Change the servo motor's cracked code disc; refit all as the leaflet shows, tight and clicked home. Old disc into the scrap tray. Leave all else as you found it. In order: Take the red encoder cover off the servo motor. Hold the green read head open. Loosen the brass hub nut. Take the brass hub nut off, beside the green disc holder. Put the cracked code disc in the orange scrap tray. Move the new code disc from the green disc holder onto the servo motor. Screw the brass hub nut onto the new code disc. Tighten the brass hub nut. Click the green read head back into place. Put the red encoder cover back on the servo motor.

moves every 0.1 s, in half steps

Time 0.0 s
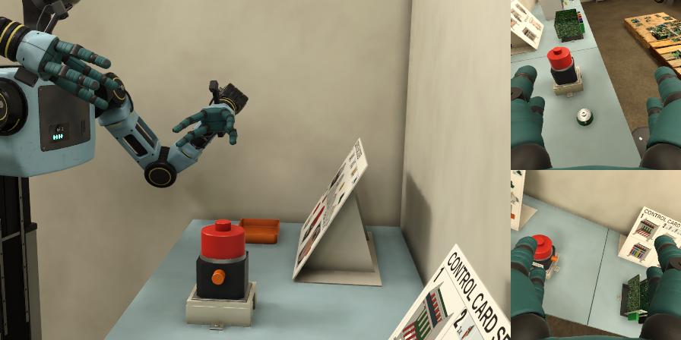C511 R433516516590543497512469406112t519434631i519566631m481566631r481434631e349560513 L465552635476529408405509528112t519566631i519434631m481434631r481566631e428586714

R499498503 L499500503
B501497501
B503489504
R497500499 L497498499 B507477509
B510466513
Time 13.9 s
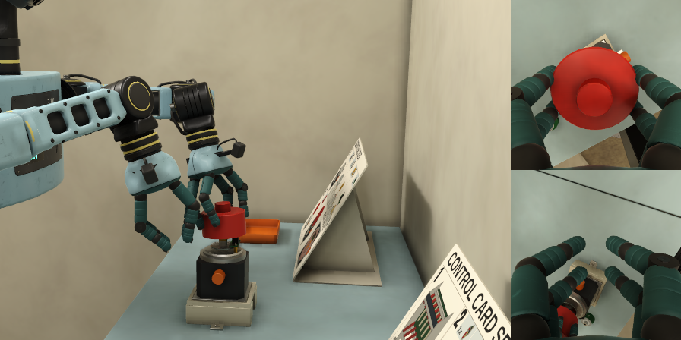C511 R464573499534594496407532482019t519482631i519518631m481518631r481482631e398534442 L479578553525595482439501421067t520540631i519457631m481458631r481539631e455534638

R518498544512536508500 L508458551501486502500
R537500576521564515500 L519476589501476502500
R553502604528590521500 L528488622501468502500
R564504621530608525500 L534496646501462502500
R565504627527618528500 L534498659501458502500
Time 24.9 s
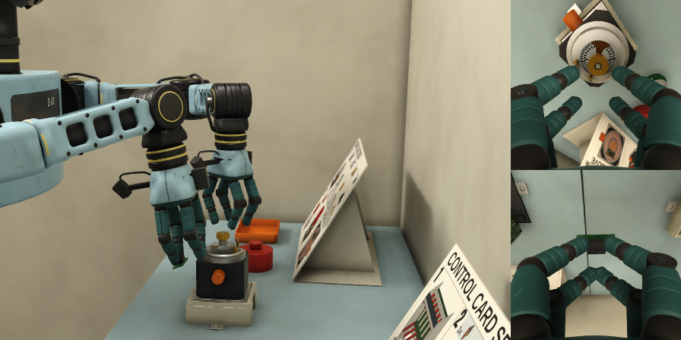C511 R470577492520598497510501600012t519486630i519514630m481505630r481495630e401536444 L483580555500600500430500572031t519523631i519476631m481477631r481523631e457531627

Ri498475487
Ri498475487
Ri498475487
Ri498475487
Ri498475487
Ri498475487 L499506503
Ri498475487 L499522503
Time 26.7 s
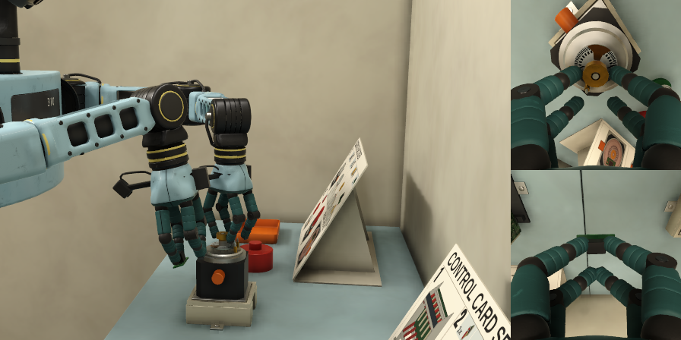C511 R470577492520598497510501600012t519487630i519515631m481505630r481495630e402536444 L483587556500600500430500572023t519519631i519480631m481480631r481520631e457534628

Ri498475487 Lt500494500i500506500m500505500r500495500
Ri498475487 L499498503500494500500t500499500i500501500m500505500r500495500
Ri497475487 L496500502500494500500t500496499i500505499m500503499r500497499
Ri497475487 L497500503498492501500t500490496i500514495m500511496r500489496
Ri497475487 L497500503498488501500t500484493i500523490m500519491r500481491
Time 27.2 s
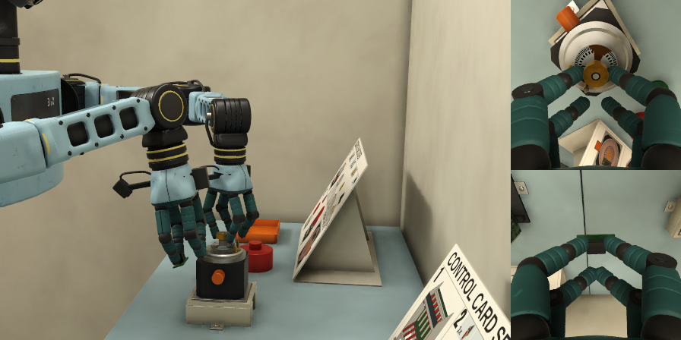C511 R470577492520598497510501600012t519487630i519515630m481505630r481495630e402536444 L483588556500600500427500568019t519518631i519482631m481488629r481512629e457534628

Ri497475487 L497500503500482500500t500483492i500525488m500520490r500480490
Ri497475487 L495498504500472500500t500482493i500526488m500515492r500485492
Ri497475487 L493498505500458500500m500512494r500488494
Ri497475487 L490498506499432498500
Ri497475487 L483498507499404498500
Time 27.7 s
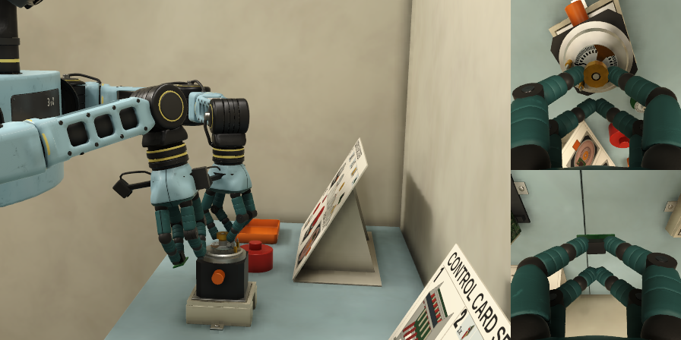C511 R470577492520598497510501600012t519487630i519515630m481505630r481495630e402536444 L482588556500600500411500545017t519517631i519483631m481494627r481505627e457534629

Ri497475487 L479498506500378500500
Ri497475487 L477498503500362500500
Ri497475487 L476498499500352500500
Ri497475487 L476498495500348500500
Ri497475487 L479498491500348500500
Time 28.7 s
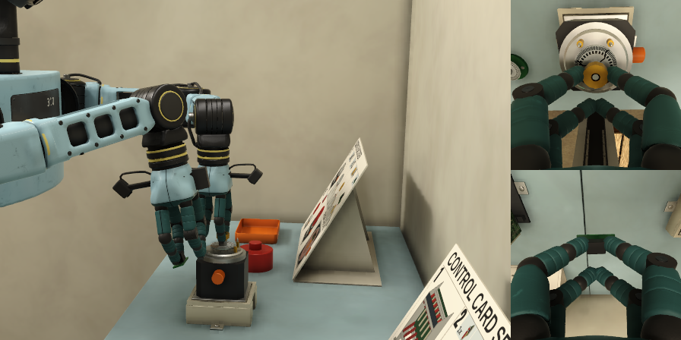C511 R470577492520598497510501600012t519487630i519515630m481505630r481495630e402536444 L475587552500600501498501400017t519516631i519483631m481494627r481505627e457535627

Ri497475487 L502498480500346500500
Ri497475487 L508498482500346500500
Ri497475487 L513498484500346500500
Ri496475487 L516498487499348498500
Ri496475487 L518498491499348498500
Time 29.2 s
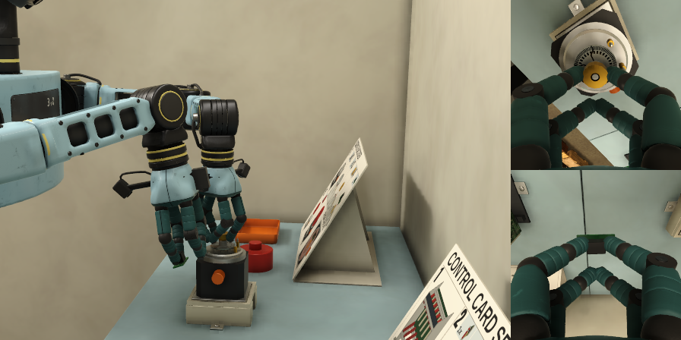C511 R470577492520598497510501600012t519487630i519515630m481505630r481495630e402536444 L478587548500600500586501449017t519516631i519482631m481494627r481505627e457536622

Ri496475487 L520498496499348498500
Ri496475487 L522498500500348500500
Ri496475487 L522498506500346500500
Ri496475487 L520498511500346500500e501496497
Ri496475487 L517498515500348500500
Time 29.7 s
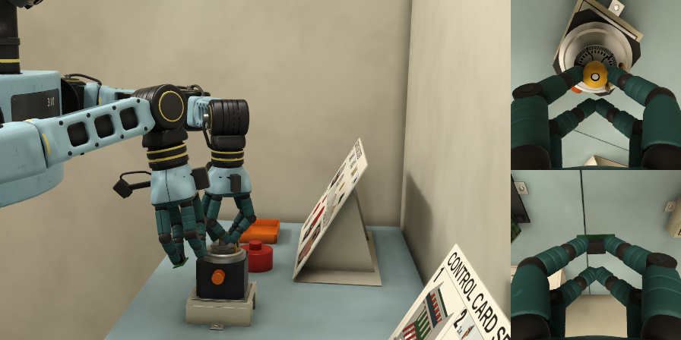C511 R470577492520598497510501600012t519487630i519515630m481505630r481495630e402536444 L482587548499600500586501551017t519516631i519483631m481494627r481505627e457536621

Ri496475487 L514498518500354500500
Ri496475487 L510498520500362500500
Rt501516493i496475487 L506498515499398498500
Ri496475487 L502498510499440498500
Ri496475487
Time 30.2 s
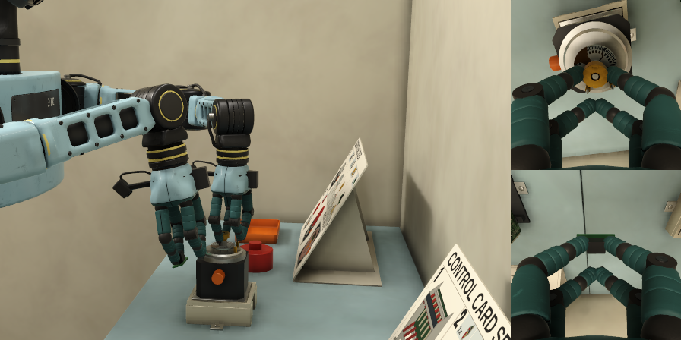C511 R470577492520598497510501600012t519487630i519515630m481505630r481495630e402536444 L484587551500600499529501596017t519516631i519483631m481494627r481505627e457536623

Ri496475487 L499498503500492500500
Ri496475487
Ri496475487
Ri496475487 L498498501500502500500t500490497i500516494m500507497r500493497
Ri496475487 L498498501500508500500t500498499i500503499m500501499r500499499
Ri496475487 L497498497500526500500t500502500i500498500m500498500r500502500
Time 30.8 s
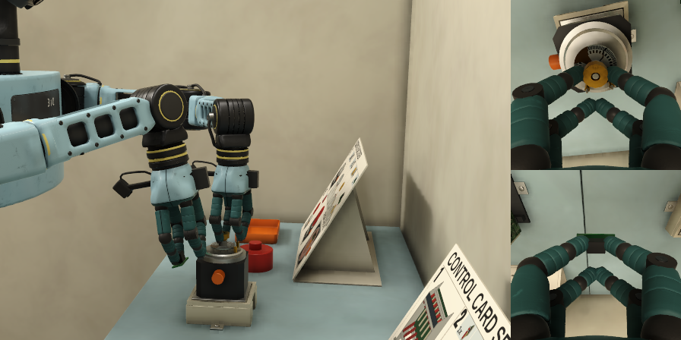C511 R470577492520598497510501600012t520487630i519515630m481505630r481495630e402536444 L484587551500600500528500596018t519517631i519482631m481494627r481506627e457536623

Ri496475487 L494498491500564500500t500503500i500496500m500496500r500504500
Ri496475487 L489500489500602500500t500506500i500494500m500491501r500509501
Ri496475487 L484500487500632500500t500507500i500494500m500488503r500512503
Ri496475487 L479500487500648500500t500505500i500497500m500488503r500512503
Ri496475487 L477498490500656500500t500501500m500491503r500509503
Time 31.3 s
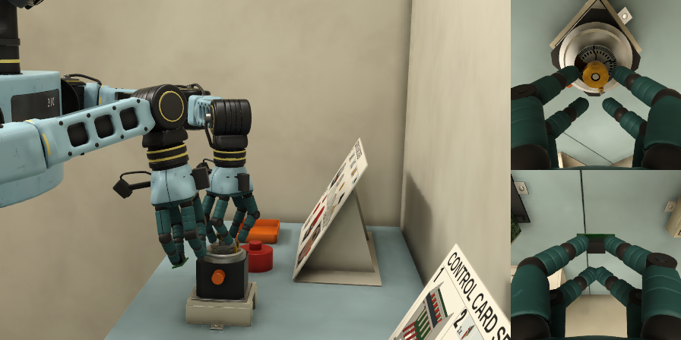C511 R470577492520598497510501600012t520487630i519515630m481505630r481495630e402536444 L482587549499600500581500558033t519525631i519475632m481483629r481517629e457536621

Ri496475487 L474498495500658500500i500501500r500506502
Ri497475487 L475498502500660500500m500497501
Ri497475487 L474498506500660500500
Ri497475487 L477498512500660500500m500498500
Ri497475487 L478500515500660500500r500501500
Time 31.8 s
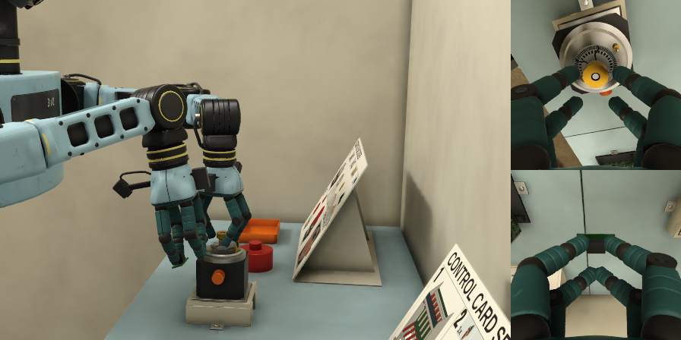C511 R470577492520598497510501600012t520487630i519515630m481505630r481495630e402536444 L478587548500600501589501453031t519524631i519476632m481477631r481522631e457535622

Ri497475487 L480500521500660500500m500499500
Ri497475487 L486500525500660500500
Ri497475487 L492498527498660501500
Ri497475487 L496498528500660500500
Rt499516493i497475487 L500498526500660500500
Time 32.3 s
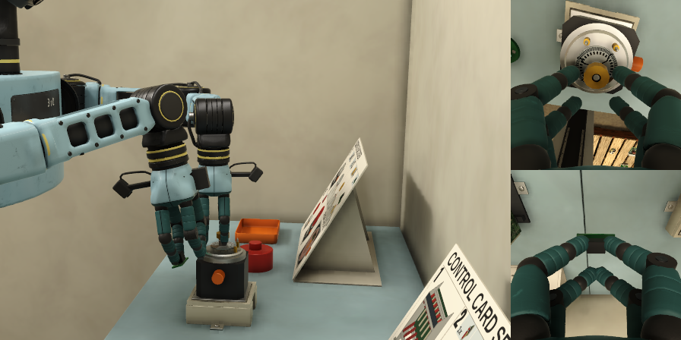C511 R470577492520598497510501600012t520487630i519515630m481505630r481495630e402536444 L476587552500600500509500400031t519524631i519476632m481477631r481523631e457535627

Ri497475487 L505498524500660500500
Ri497475487 L511498521501660502500
Ri497475487 L516500519500660500500
Ri497475487 L519500516500660500500
Ri497475487 L522500511500660500500
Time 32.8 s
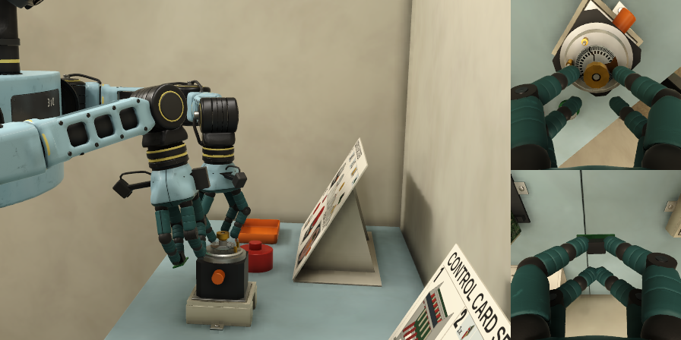C511 R470577492520598497510501600012t519487630i519515630m481505630r481495630e402536444 L478587556500600500410500457031t519524631i519476632m481477631r481523631e456534630

Ri497475487 L522498506500660500500
Ri497475487 L522498500500656500500
Ri497475487 L519498494500650500500
Ri497475487 L514500492500628500500
Ri497475487 L509500494500584500500
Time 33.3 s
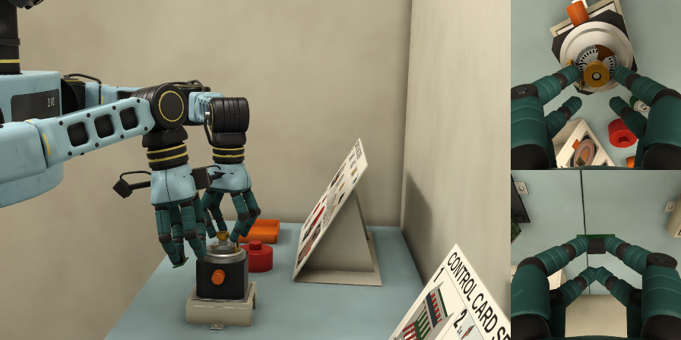C511 R470577492520598497510501600012t519487630i519515630m481505630r481495630e402536444 L483587556500600500418500557031t519524631i519476632m481477631r481523631e457534628

Ri497475487
Ri497475487
Ri497475487
Ri497475487
Ri497475487 Lt500496500i500505500m500503500r500496500
Ri497475487 Lt500495500i500506500m500505500r500495500
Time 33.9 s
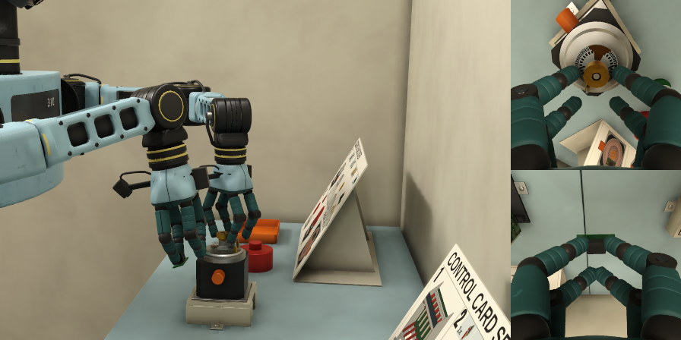C511 R470577492520598497510501600012t519487630i519515630m481505630r481495630e402536444 L483587555500600500430500571030t519523631i519477632m481477631r481523631e457534628

Ri497475487 L497498503500498500500t500495500i500506500r500495500
Ri497475487 L497498503500496500500t500495500i500506500m500505500r500495500
Ri497475487 L497498503500494500500t500495500i500505500m500505500r500495500
Ri497475487 L497498503500494500500t500500499i500501499
Ri497475487 L497500503500494500500t500495498i500508497m500505498r500494498
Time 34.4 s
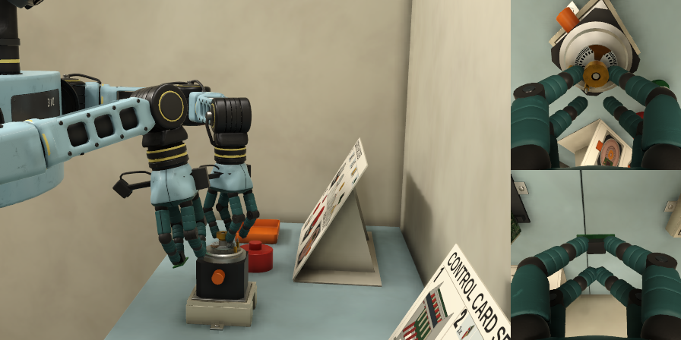C511 R470577492520598497510501600012t519487630i519515630m481505630r481495630e402536444 L483587556500600500428500570020t519518632i519482632m481484631r481516631e457534628

Ri497475487 L497500503499488498500t500490496i500517493m500511495r500488495
Ri497475487 L495500504499480498500t500485495i500524490m500518492r500481491
Ri497475487 L492498507500450500500t500485494i500523490
Ri496475487 L487498510500416500500i500523490
Ri496475487 L480498510500382500500
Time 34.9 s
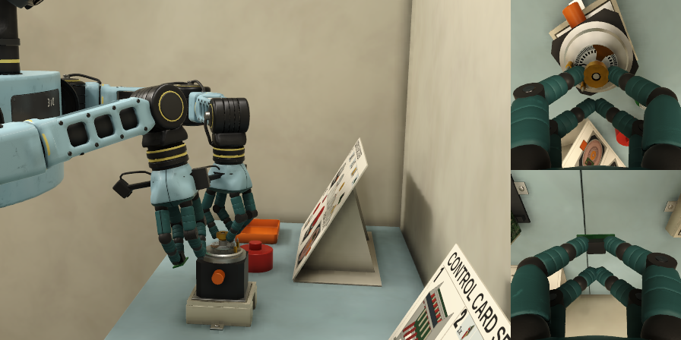C511 R470577492520598497510501600012t519487630i519515630m481505630r481495630e402536444 L482587556500600500414500551017t519517631i519483631m481494627r481505627e457534629

Ri496475487 L477498507500360500500
Ri496475487 L476498504500348500500
Ri496475487 L475498497500344500500
Ri496475487 L475498493500342500500
Ri496475487 L478498488499342498500
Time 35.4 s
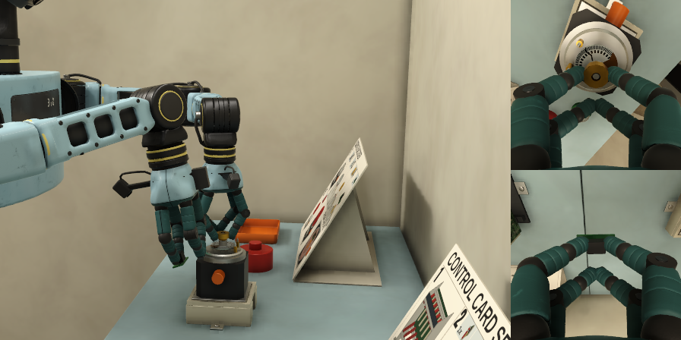C511 R470577492520598497510501600012t519487630i519515630m481505630r481495630e402536444 L478587556500600501411500454017t519517631i519483631m481494627r481505627e456535630

Ri496475487 L483498485499342498500
Ri496475487 L486498482499342498500
Ri496475487 L492498480500342500500
Ri496475487 L495498478500342500500
Ri496475487 L502498478500342500500
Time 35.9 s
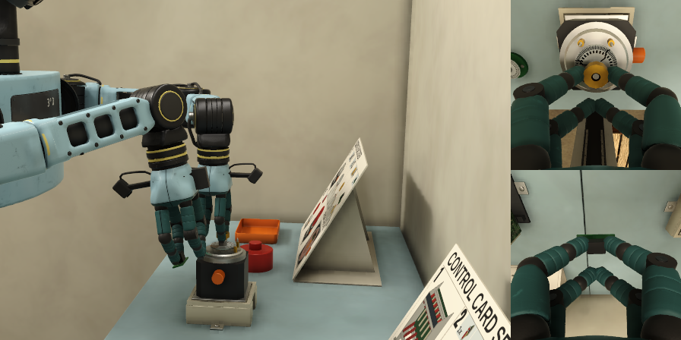C511 R470577492520598497510501600012t519487630i519515630m481505630r481495630e402536444 L475587552500600501500501400017t519517631i519483631m481494627r481505627e457535626

Ri496475487 L507498480499342498500e501494476
Ri496475487 L512498482499342498500
Ri496475487 L515498485499342498500
Ri496475487 L520498490499342498500
Ri496475487 L521498494500342500500
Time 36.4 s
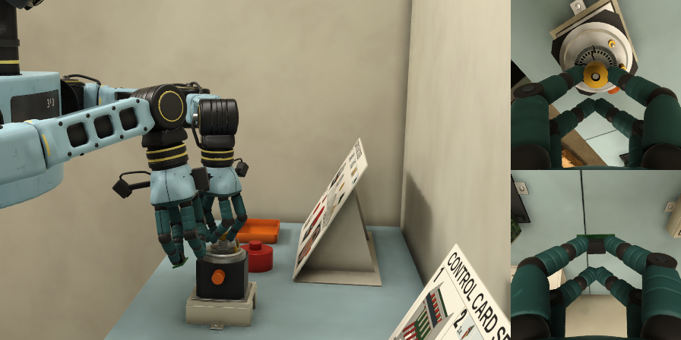C511 R470577492520598497510501600012t519487630i519515630m481505630r481495630e402536444 L478587548500600501589501454017t519517630i519483631m481494627r481505627e457535622

Ri496475487 L522498500500342500500
Ri496475487 L522498506500342500500
Ri496475487 L522498511499342498500
Ri496475487 L519498514499344498500
Ri496475487 L516498517499348498500
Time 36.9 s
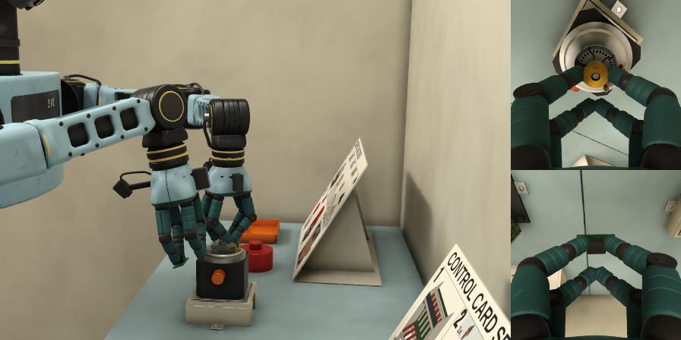C511 R470577492520598497510501600012t519487630i519515630m481505630r481495630e402536444 L482587549499600500582501558017t519517630i519483631m481494627r481505627e457535621

Ri496475487 L513498521500358500500
Ri496475487 L507498517500394500500
Ri496475487
Ri496475487 L500498506500474500500
Ri496475487
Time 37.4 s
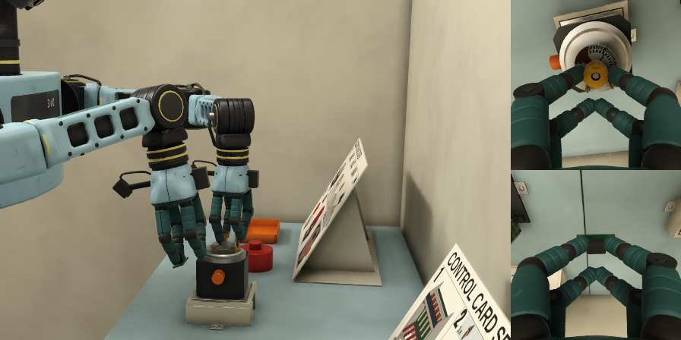C511 R470577492520598497510501600012t519487630i519515630m481505630r481495630e402536444 L484587551500600500528501596017t519517630i519483631m481494627r481505627e457535623

Ri496475487
Ri496475487
Ri496475487 L499498503500502500500t500492497i500515494m500505497r500495497
Ri496475487 L498498501500508500500t500499500i500503500m500501500r500499500
Ri496475487 L497498497500528500500t500502500i500498500m500498500r500502500
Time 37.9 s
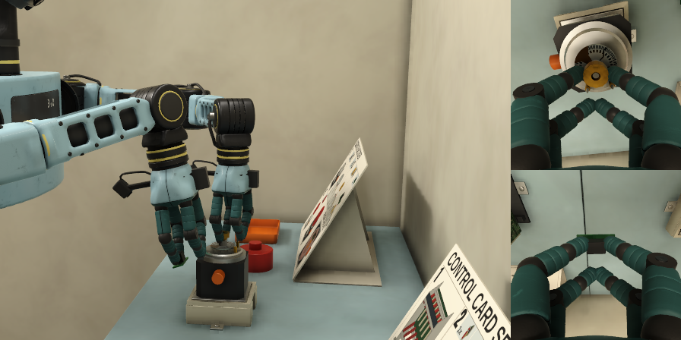C511 R470577492520598497510501600012t519487630i519515630m481505630r481495630e402536444 L484587551499600500529501596019t519518631i519482632m481493627r481506627e457535623

Ri496475487 L493498494500564500500t500504500i500496500m500496500r500504500
Ri496475487 L489500489500602500500t500506500i500494499m500491501r500510501
Ri496475487 L484498487499632498500t500506500i500494499m500489502r500512502
Ri495475487 L479498487499648498500t500503500i500497499m500489503r500512503
Ri495475487 L477498490499656498500i500499500m500491503r500509503
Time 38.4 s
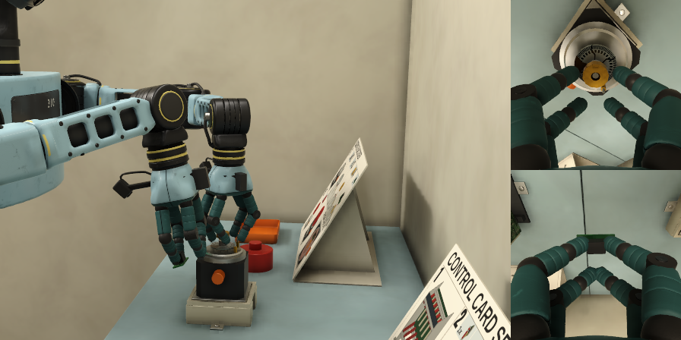C511 R470577492520598497510501600012t519487630i519515630m481505630r481495630e402536444 L482587548500600500587500549032t519524631i519476631m481482629r481518630e457535621

Ri495475487 L474500495500658500500r500506502
Ri495475487 L473500502500660500500r500504501
Ri495475487 L473500507500660500500
Ri495475487 L475498512500660500500m500499500
Ri495475487 L478498515500660500500m500499500
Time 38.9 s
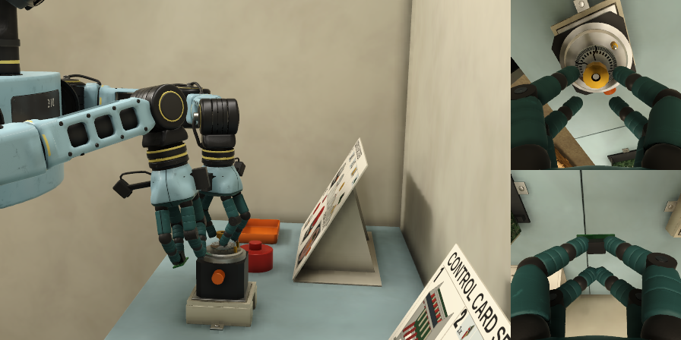C511 R470577492520598497510501600012t519487630i519515630m481505630r481495630e402536444 L477587549500600500583500444032t519524631i519476631m481477631r481523631e457535622

Ri495475487 L482498520500660500500
Ri495475487 L486500523500660500500
Ri495475487 L491500525500660500500
Ri495475487 L495500526500660500500
Ri495475487 L502498527500660500500
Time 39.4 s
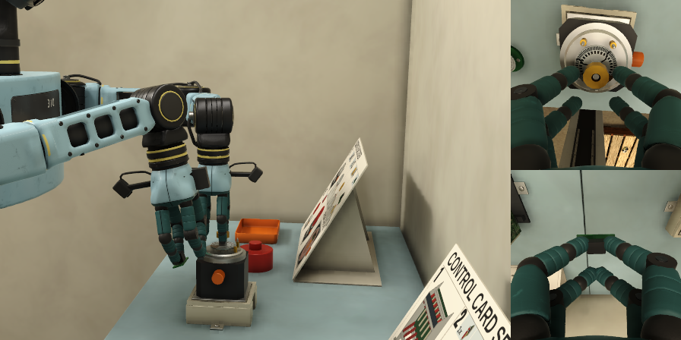C511 R470577492520598497510501600012t519487630i519515630m481505630r481495630e402536444 L475587553500600500487500401031t519524631i519476631m481477631r481523631e457535627

Ri495475487 L506498526500660500500
Ri495475487 L512498523500660500500
Ri495475487 L515500520500660500500
Ri495475487 L519500514500660500500
Ri495475487 L522500511500660500500
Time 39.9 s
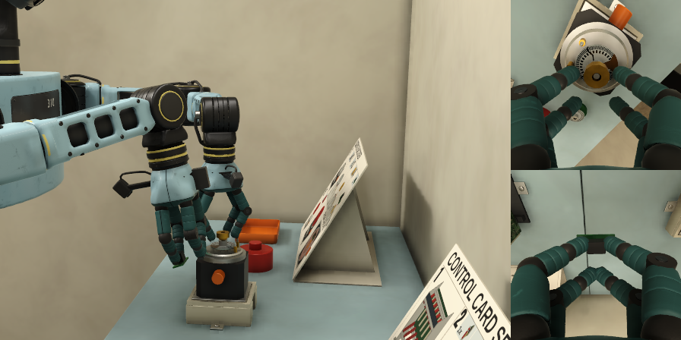C511 R470577492520598497510501600012t519487630i519515630m481505630r481495630e402536444 L478587557500600500405500468031t519524631i519476631m481477631r481523631e456534630

Ri495475487 L521498504500660500500
Ri495475487 L522498500500656500500
Ri495475487 L519498494500650500500
Ri495475487 L517498493500628500500
Ri495475487 L509500496500584500500
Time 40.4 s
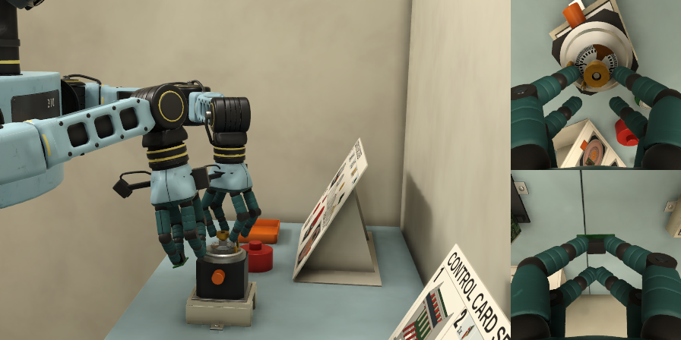C511 R470577492520598497510501600012t519487630i519515630m481505630r481495630e402536444 L483587556500600500422500563031t519524631i519476631m481477631r481523631e457534628

Ri495475487 L502500499499544498500
Ri495475487
Ri495475487
Ri495475487 L499498503500500500500
Ri495475487
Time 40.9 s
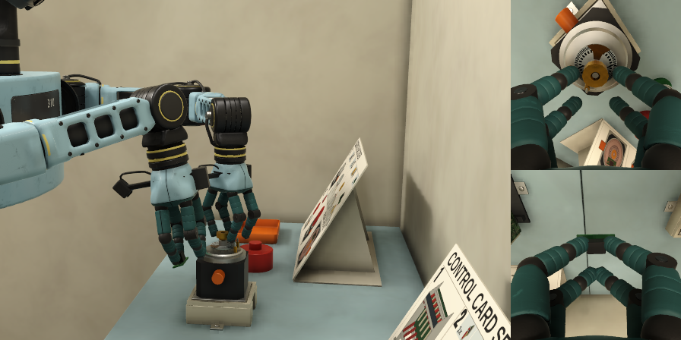C511 R470577492520598497510501600012t519487630i519515630m481505630r481495630e402536444 L483587556500600500431500572031t519524631i519476631m481477631r481523631e457534628

Ri495475487 L498498501
Ri495475487 Lt500497500i500504500m500503500r500497500
Ri495475487 L496498502500498500500t500490500i500505500m500505500r500495500
Rt501516493i495475487 L497498503500496500500i500505500
Ri495475487 L497498503500494500500t500496500i500505500m500505500r500495500
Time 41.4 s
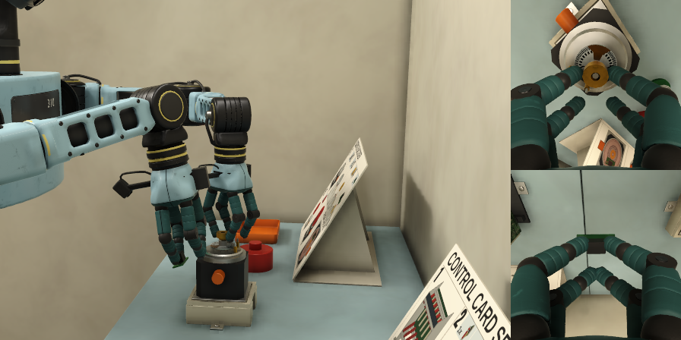C511 R470577492520598497510501600012t519487630i519515630m481505630r481495630e402536444 L483587556500600500430500571022t519518631i519480631m481481631r481519631e457534628

Ri495475487 L499500503500494500500t500502500i500501500m500505500r500495500
Ri495475487 L499500503500494500500t500500499i500502499m500502500r500498500
Ri495475487 L499500503500494500500t500493498i500509497m500506498r500494498
Ri495475487 L497500503500488500500t500487496i500516495m500513495r500487495
Ri495475487 L495498504499480498500t500483494i500521491m500519491r500481491
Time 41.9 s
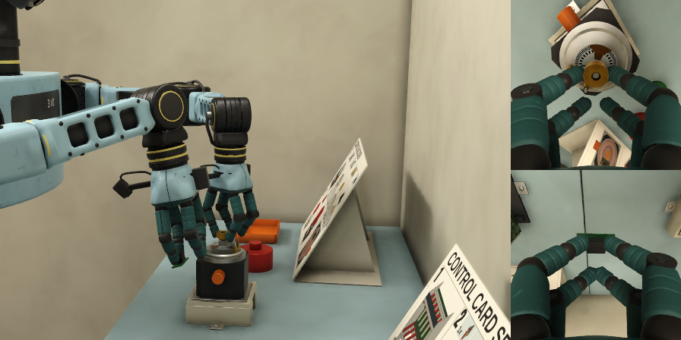C511 R470577492520598497510501600012t520487630i519515630m481505630r481495630e402536444 L483587556500600500426500567020t519518631i519482631m481490629r481510629e457534628

Ri495475487 L491498506499452498500m500515493r500485493
Ri495475487 L486498508500416500500i500521491
Ri495475487 L482498509500382500500
Ri495475487 L477498507500360500500
Ri495475487 L476498504500348500500
